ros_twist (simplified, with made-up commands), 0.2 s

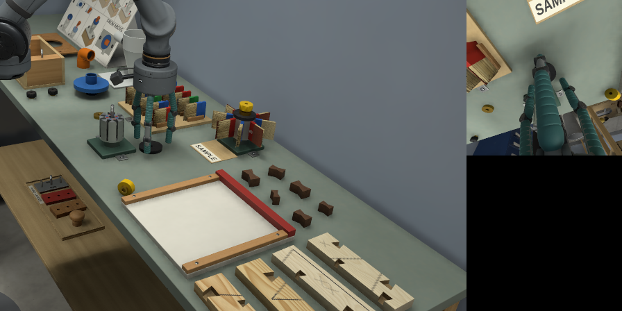R 502 -191 25, 0 0 -100, 34 -94 0, 76. Base. Camera -134 -1292 685, 56 68 -47, 81 -58 12

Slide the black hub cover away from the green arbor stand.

twist: {linear: {x: 0.000, y: 0.000, z: -0.033}, angular: {x: -0.01, y: -0.02, z: 0.00}}
gripper: {position: 0.076}
cmd_vel: {linear: {x: 0.000, y: 0.000}, angular: {z: 0.00}}
